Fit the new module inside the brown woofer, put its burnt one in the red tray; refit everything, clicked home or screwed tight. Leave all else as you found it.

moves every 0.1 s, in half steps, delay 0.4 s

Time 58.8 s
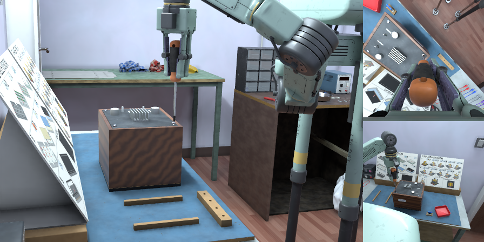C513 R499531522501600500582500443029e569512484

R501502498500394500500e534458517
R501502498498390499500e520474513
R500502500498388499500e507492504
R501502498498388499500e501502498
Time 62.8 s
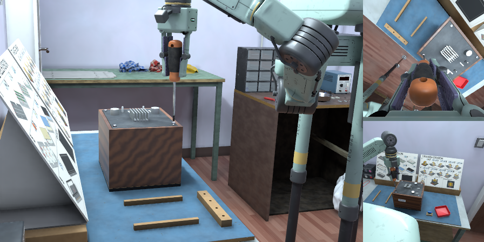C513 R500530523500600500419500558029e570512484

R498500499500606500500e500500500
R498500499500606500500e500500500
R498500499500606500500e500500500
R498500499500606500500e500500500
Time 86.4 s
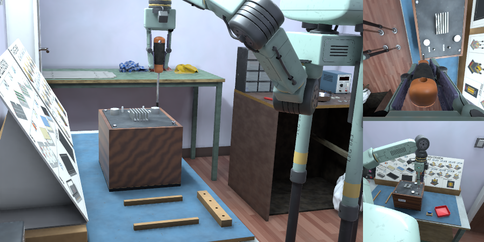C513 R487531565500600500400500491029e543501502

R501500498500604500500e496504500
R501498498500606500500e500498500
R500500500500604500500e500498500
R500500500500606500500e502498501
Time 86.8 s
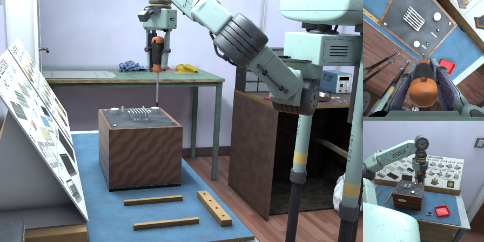C513 R487531565500600500422500563029e535511501

R500500500500606500500e502498501
R499498497500604500500e500500500
R499498497500606500500e500500500
R500500500500608500500e500500500
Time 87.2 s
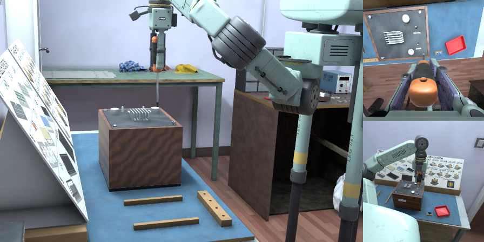C513 R487531565500600500488500599029e535512501

R500500500500606500500e500500500
R497500501500606500500e500498500
R497500501500604500500e500500500
R500500500500606500500e500500500
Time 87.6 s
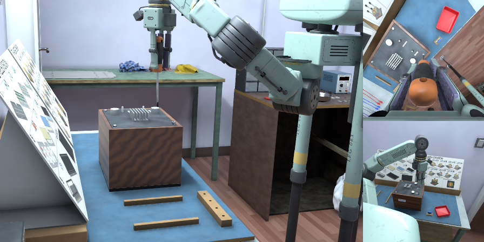C513 R487531564500600500561500579029e535512501

R500498500500608500500e502498501
R500498500500608500500e502498501
R499500502500606500500e500500500
R499500502500604500500e500500500
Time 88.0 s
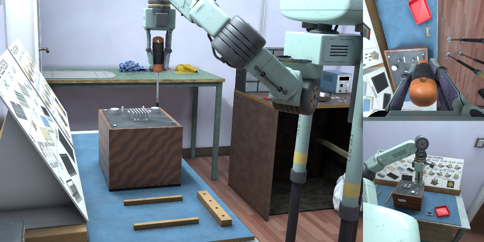C513 R486531565500600500600500504029e535512501

R499500502500606500500e499498502
R500500500500602500500e500500500
R500504500500580500500e496506498
R500510500500542500500
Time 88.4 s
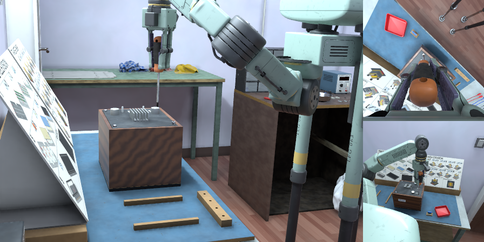C513 R486531565500600500573500432029e535512501

R500508500500478500500e514486498
R500504500500422500500e534460500
R501502498500396500500
R501502498500392500500
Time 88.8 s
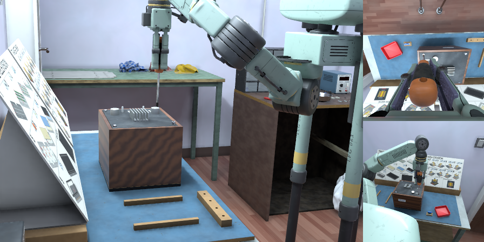C513 R486531565500600500521500402029e534512501

R501502498500390500500e524470506
R500502500498388499500e508490502
R500502500498388499500e502496501
R501502498500390500500e502498501
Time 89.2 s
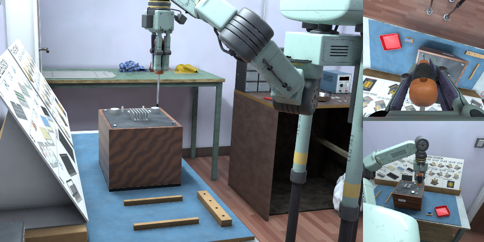C513 R486532565500600500567500426029e542504501

R501502498500390500500e499504497
R500502500500388500500e496506498
R502502501498390499500e500500500
R502502501500390500500e502498501
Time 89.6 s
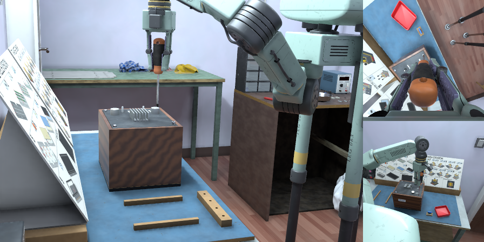C513 R486532565500600500600500498029e543502501

R502502501500390500500e498504499
R500502500500388500500e496506498
R500502500501392498500e498500499
R500502500500388500500e500498500
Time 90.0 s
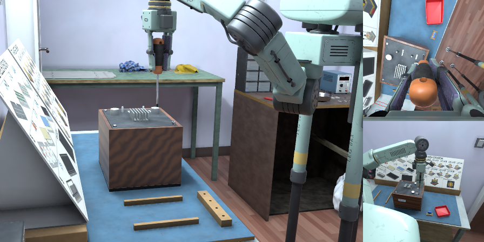C513 R487532565500600500576500565029e543502501

R501502503500388500500e498502499
R499502502500390500500e496504500
R499502502500390500500e499500502
R499502502500390500500e500500500
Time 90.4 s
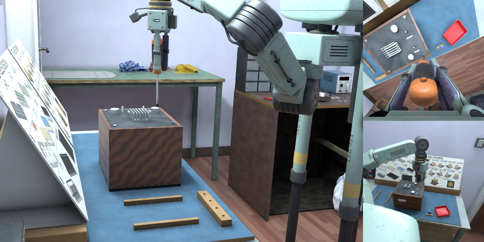C513 R487532565500600500506500600029e543502501

R499502502500390500500e498504499
R499502502500390500500e496506500
R497502501500390500500e505494503
R498502499500398500500
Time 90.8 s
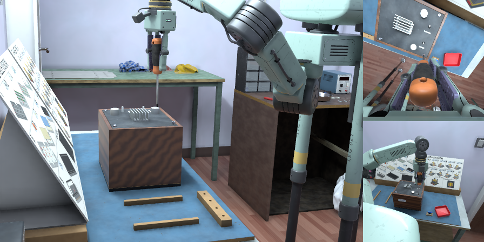C513 R487532565500600500423500564029e543502502

R500502500500434500500
hold
hold
hold
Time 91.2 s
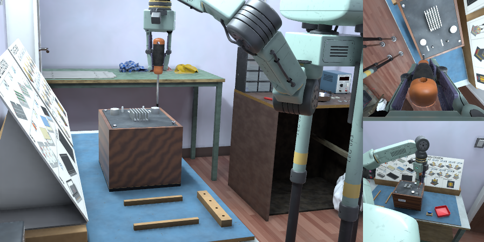C513 R487532565500600500400500499029e543501502

R500496500500510500500
R500492500500526500500e485516494
R500492500500558500500
R500496500500588500500
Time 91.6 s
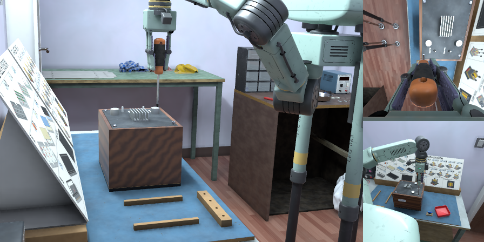C513 R487532565500600500405500470029e546497503

R500498500500604500500
R500500500500604500500
R500500500500604500500e477530497
R501500498500606500500e482524500
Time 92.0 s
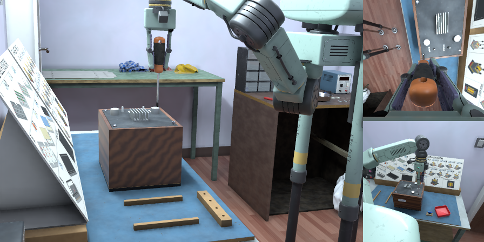C513 R487531565500600500400500490029e543501502

R501498498500604500500e487518500
R500500500500606500500e491510500
R500500500500606500500e498502499
R501500498500608500500e500500500
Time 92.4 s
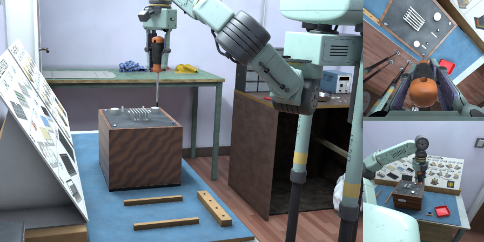C513 R487531565500600500422500563029e537509501

R501500498500606500500e502498501
R498500499500604500500e502498501
R498498499500606500500e500498500
R498498499500608500500e500498500
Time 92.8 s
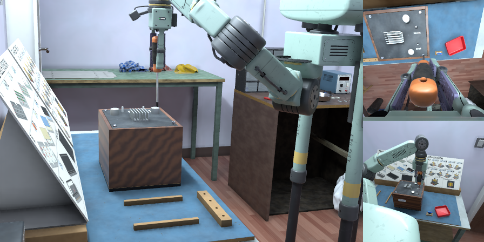C513 R487531565500600500498500600029e535512501

R500500500500606500500e500498500
R500500500500606500500e500500500
R500500500500606500500e500500500
R500500500500608500500e499500502
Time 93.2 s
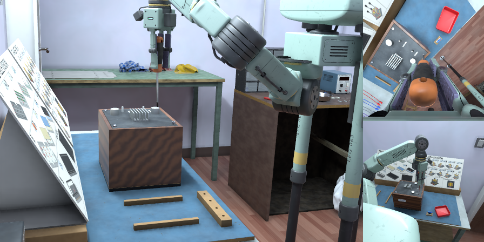C513 R487530564500600500568500573029e535512501

R497500501500608500500e499498502
R497498501500604500500e499498502
R499498502500604500500e499498502
R500500500500604500500e500500500
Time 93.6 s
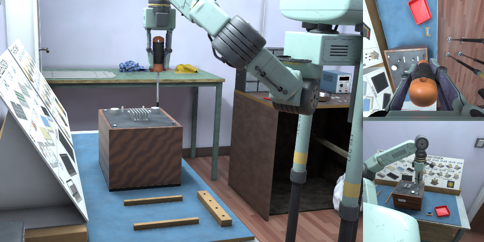C513 R487531564500600500599500514029e535512501

R500500500500604500500e500500500
R500500500500600500500e500500500
R501504503500578500500e498504499
R501510503500542500500
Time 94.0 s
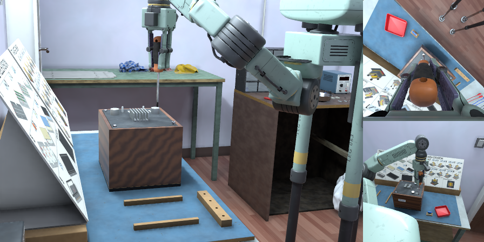C513 R486530565500600500579500439029e535511501

R500508500500478500500e514486498
R499504497500422500500e532462499
R501502498500394500500e533462501
R501502498500388500500
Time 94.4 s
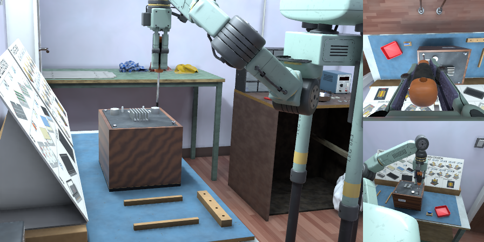C513 R486531565500600500522500402029e534512501

R501502498500388500500e530462507
R501502498498390499500e514480503
R500502500498388499500e504494502
R500502500500390500500e502498501
